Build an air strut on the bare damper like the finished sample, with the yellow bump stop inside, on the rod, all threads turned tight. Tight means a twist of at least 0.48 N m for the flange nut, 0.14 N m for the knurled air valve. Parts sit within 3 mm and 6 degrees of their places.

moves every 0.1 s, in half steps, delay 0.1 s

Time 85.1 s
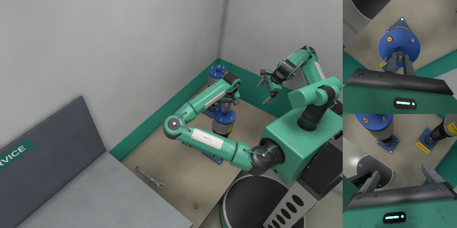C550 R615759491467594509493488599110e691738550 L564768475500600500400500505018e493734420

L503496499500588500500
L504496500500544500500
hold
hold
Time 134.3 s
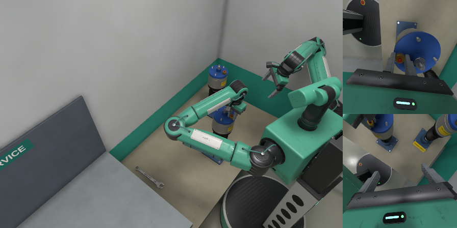C550 R619744489468594512493485599110e695721547 L572775468500600500430500571024e494743426

L504496502500500500510
hold
hold
hold
L501500498500474500500
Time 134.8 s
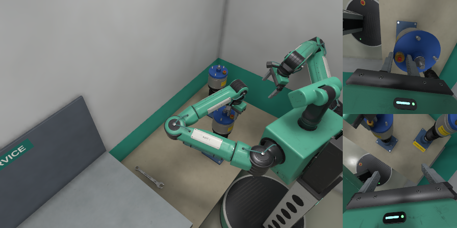C550 R619744489468594512493485599110e695721547 L573775468500600499430500572034e495742426

L501500498502430501500e497486492
L501498498502398501500
L502498496500386500500e498472488
L501498498500384500500
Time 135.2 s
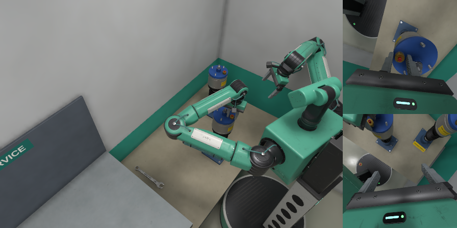C550 R619744489468594512493485599110e695721547 L573775468500600500407500536034e494740425

L501498498502386501500
L501498498502386501500e500474489
L501500498500386500500
L501498498500384500500e501468487
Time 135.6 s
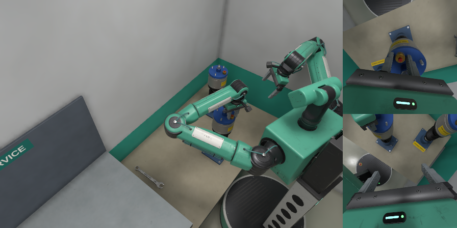C550 R619744489468594512493485599110e695721547 L573775468500600500411500455034e494734423

L501498498502384501500
L501498498502384501500
L501500498502386501500e502474490
L501498498502386501500
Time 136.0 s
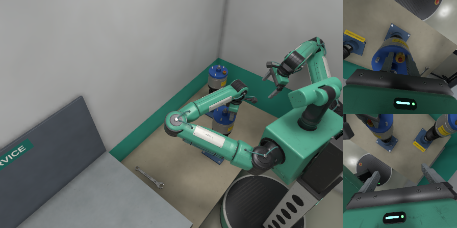C550 R619744489468594512493485599110e695721547 L573775468500600500474500404034e495728421

L502498496502386501500
L502498496500384500500e505470489
L501498498500384500500
L501498498502386501500
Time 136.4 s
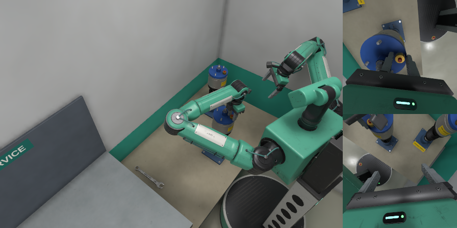C550 R619744489468594512493485599110e695721547 L573775468500600500554500416034e496721419

L501500498502386501500e508470490
L501500498501386503500
L501498498501384503500
L501498498502384501500e511468489
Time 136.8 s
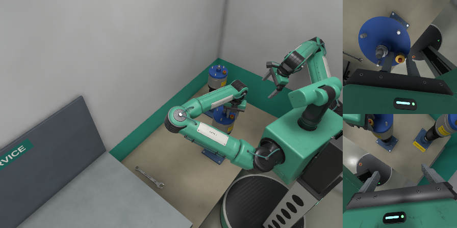C550 R619744489468594512493485599110e695721547 L573775468500600500599500483034e497714417

L499498497502386501500
L501498498502386501500
L501498498502386501500e515464491
L501498498500400500500
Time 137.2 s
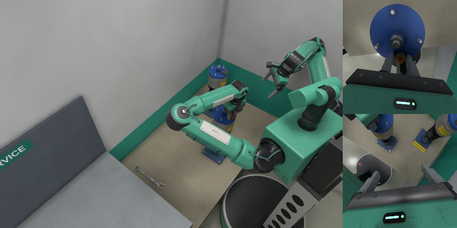C550 R619744489468594512493485599110e695721547 L573775468500600500579500562034e500708414

L501498498500426500500
L501498498500452500500
L501498498502472501500
L501500498499486502500
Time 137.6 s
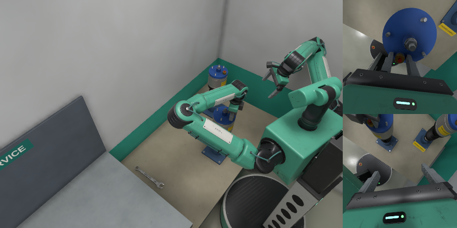C550 R619744489468594512493485599110e695721547 L573775468500600500536500593034e502702413

L501500498499494502500
L501498498
hold
L502498496500500500477
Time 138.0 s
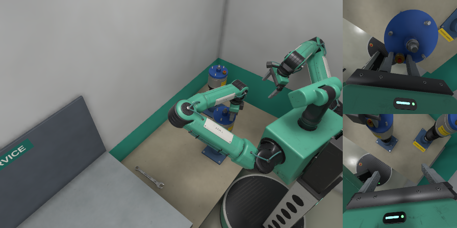C550 R619744489468594512493485599110e695721547 L573775468500600500526500597034e502702413

hold
hold
hold
L501498498500526500500
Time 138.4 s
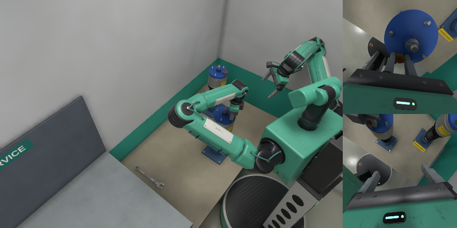C550 R619744489468594512493485599110e695721547 L573775468500600500526500597024e502702413

L501498498501568498500e490522504
L501498498499598497500
L501498498498608499500
L502498496498610499500
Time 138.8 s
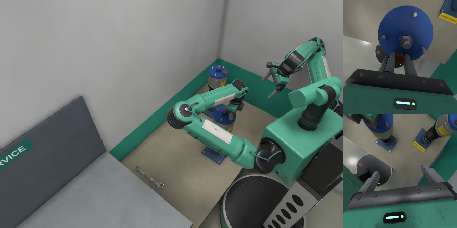C550 R619744489468594512493485599110e695721547 L573775468500600500563500578024e501705414

L502498496498612499500e486532507
L502498496498612499500
L502498496498610499500
L502498496498610499500
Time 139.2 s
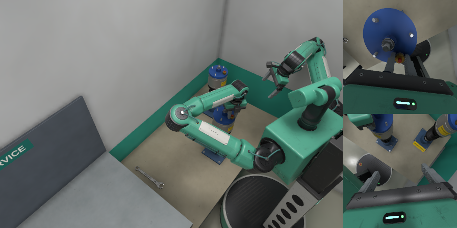C550 R619744489468594512493485599110e695721546 L573775468500600500600500508024e498712416

L501498498498612499500e492530510
L499498497498612499500
L499498497498610499500
L499498497498610499500
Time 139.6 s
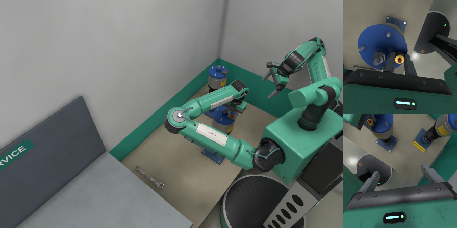C550 R619744489468594512493485599110e695721546 L573775468500600501575501434024e496719418

L499498497498610499500e494528508
L499498497498612499500
L498498499498612499500
L498498499498610499500e498530510
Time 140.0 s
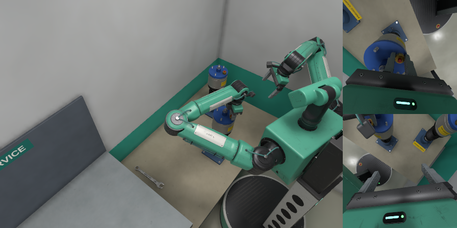C550 R619744489468594512493485599110e695721547 L573775468500600501505501400024e495726420

L500498500498610499500
L500498500498612499500
L500498500500610500500e502526512
L500498500500610500500
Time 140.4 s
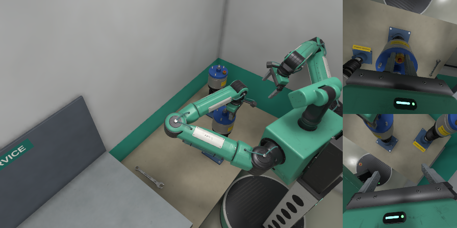C550 R619744489468594512493485599110e695721547 L573776468501600500431500428024e494732422

L499498502500610500500
L501498503500612500500e502524512
L501498503500612500500
L501498503500610500500
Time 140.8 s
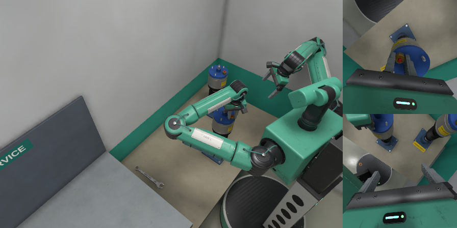C550 R619744489468594512493485599110e695721546 L573776468500600500401500489024e494737424

L502496501500610500500e502522510
L502496501500586500500
L504496502500544500500
hold
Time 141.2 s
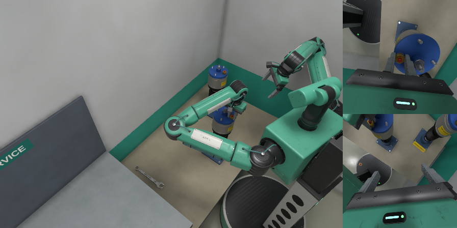C550 R619744489468594512493485599110e695721547 L572776468500600500426500567024e494742425

hold
L504496502501500498500
hold
hold
L504496502500500500510
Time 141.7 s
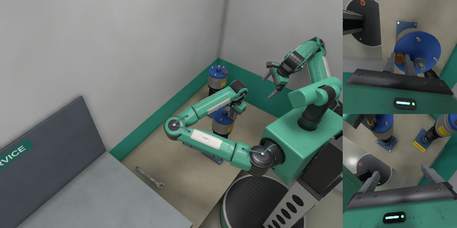C550 R619744489468594512493485599110e695721547 L572776468500600500430500572024e494742425

hold
hold
hold
L501500498500474500500
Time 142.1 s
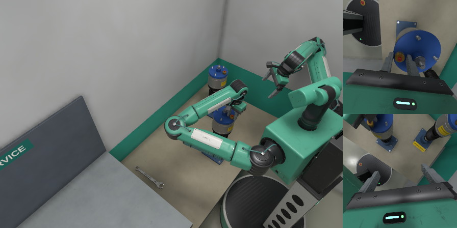C550 R619744489468594512493485599110e695721547 L573775468500600499430500572034e495742426

L501500498502430501500
L501498498502398501500e497474488
L502498496500386500500
L502498496500384500500
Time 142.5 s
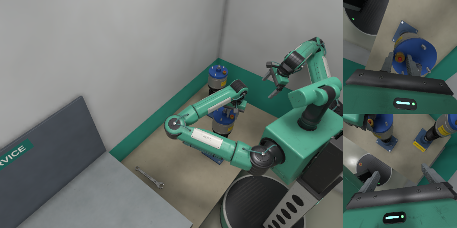C550 R619744489468594512493485599110e695721547 L573775468500600500404500527034e494739425

L501498498502384501500e497474488
L500498500502384501500
L501498498500386500500
L501500498500386500500e500474489
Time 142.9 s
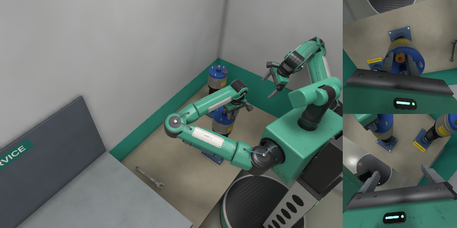C550 R619744489468594512493485599110e695721547 L573775468500600500416500446034e494734423

L501500498502386501500
L502498496502386501500
L502498496502384501500e503470488
L501498498502384501500
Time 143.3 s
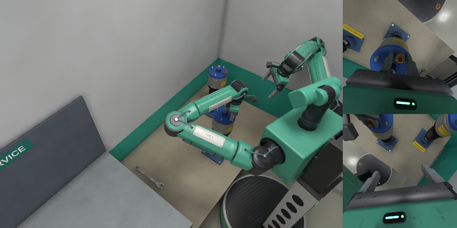C550 R619744489468594512493485599110e695721547 L573776468500600500473500404034e495728421

L501498498502386501500
L501498498500386500500e504472491
L501498498500384500500
L501498498502384501500
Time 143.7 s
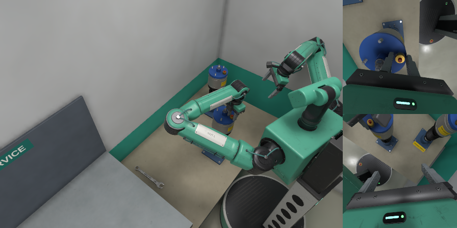C550 R619744489468594512493485599110e695721547 L573775468500600500562500421034e496722419

L501500498502386501500e508470490
L501500498502386501500
L501498498501386503500
L501498498501386503500e513468495
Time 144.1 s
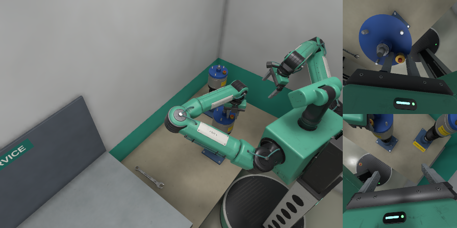C550 R619744489468594512493485599110e695721547 L573776468500600500599500483034e497715416

L501498498502384501500
L501498498502384501500e512464488
L500498496500386500500
L501498498502400501500
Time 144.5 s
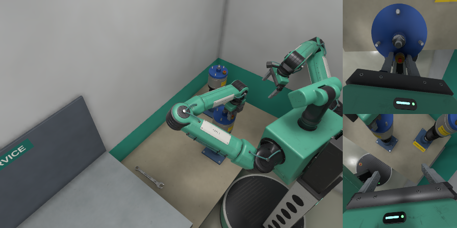C550 R619744489468594512493485599110e695721546 L573776468500600500579500562034e500708415

L501498498502426501500
L501498498500452500500e509482495
L501498498500472500500
L501500498499486502500
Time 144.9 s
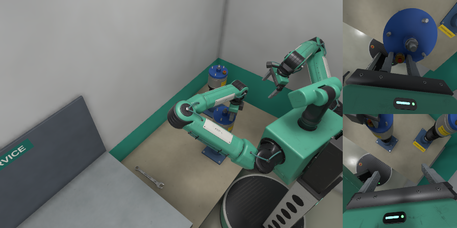C550 R619744489468594512493485599110e695721547 L573775468500600500531500595034e502703413

hold
L501498498
hold
L501498498500500500477
